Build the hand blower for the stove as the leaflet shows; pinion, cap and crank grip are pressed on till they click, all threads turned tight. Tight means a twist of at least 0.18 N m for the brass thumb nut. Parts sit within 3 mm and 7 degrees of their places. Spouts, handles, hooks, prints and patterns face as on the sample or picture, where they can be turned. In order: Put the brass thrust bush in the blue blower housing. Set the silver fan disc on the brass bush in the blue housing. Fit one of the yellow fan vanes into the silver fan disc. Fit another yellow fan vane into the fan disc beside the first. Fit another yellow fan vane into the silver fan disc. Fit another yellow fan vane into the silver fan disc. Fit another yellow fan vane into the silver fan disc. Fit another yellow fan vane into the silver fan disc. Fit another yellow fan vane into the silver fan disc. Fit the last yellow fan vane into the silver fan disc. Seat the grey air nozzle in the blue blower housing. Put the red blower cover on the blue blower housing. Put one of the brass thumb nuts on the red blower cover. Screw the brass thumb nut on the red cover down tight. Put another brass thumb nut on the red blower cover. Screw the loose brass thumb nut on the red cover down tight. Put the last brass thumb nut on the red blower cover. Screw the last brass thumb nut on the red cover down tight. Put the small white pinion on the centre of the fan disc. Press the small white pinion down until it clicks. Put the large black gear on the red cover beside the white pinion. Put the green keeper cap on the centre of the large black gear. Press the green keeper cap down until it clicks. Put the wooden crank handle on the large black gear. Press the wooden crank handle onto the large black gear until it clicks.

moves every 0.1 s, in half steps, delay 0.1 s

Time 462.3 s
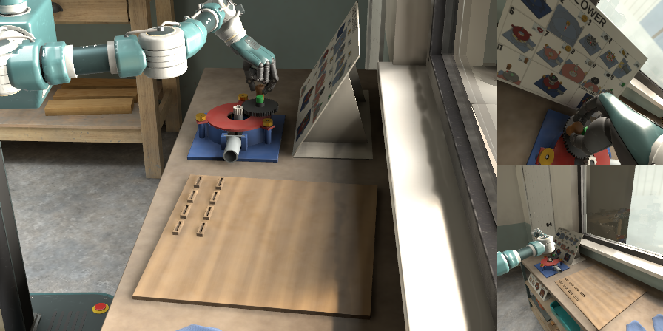C528 R503697723501600499593499463019t515527625i524561626m506562626r490540566l479539560e449646654

Rl500500498
hold
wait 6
R498496500
R498494500
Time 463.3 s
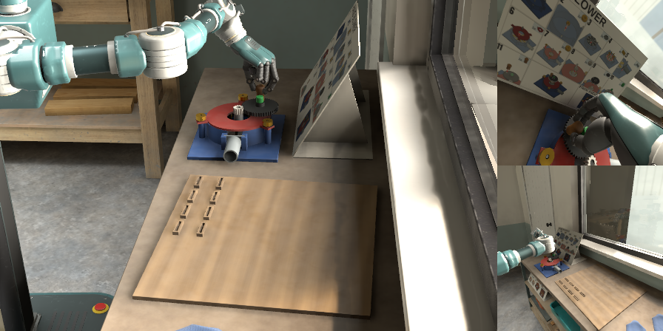C528 R503697723501600499593499463019t515528624i524562626m506562625r490540563l479539557e449646654

R498494502
R498494502
Rt501503500r500501499
hold
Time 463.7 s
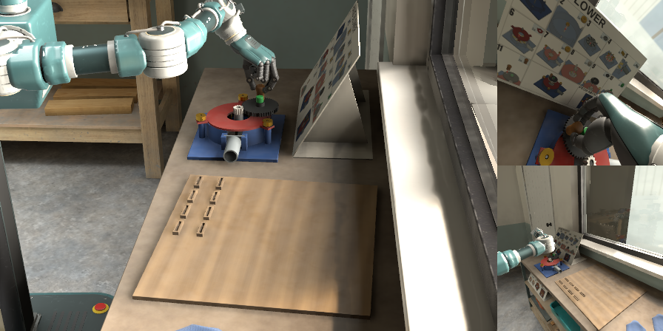C528 R503696723501600499593499463019t515528624i524562626m506562625r490540563l479539557e449646654

hold
hold
R498498500
Re500494502
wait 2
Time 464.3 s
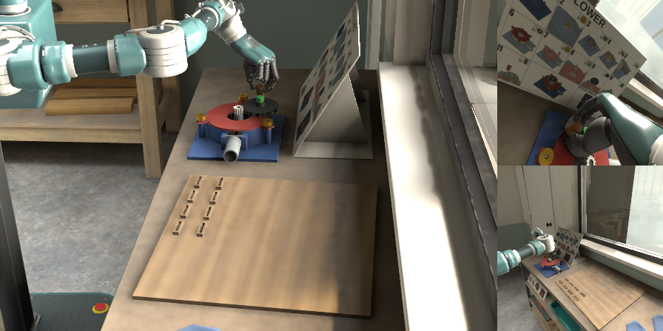C528 R503696723501600499593499463019t516528625i524562626m506562625r490541562l479539557e449645654

hold
Rt502517494i498492497m500493497
R498500500t505536483i497482492m499483492r500500499l500501499
R500502500t508551468i495473487m498475486r500500497l501501498
Rt506542477i496477490m499479489r500500498
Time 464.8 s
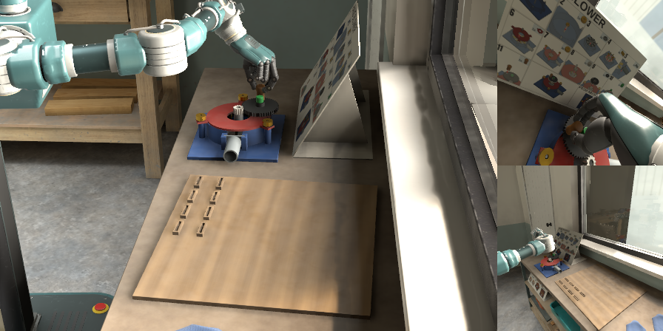C528 R503696723501600499593499463015t516531624i524561625m506561625r490541562l478540556e449645654

Rt501515495i498492497m500493497r500500501l500499500
Rt499497500i498501500m501502500l500499502
Rt499496501i498502500m503503501
Rt499496500i498502500m501503500l500500501
